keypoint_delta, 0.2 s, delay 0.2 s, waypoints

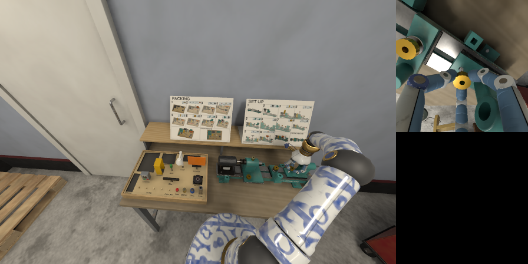R 567 696 448, 0 100 1, 100 0 -1, 20, tips 0 -17 146, 14 10 145, -17 9 146. Base. Head 4 42. Camera 813, 0 67 74, 100 0 0

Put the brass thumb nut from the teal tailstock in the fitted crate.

R496451499515500500486500500t500517492i482485488m525488486 B500500500 E499500
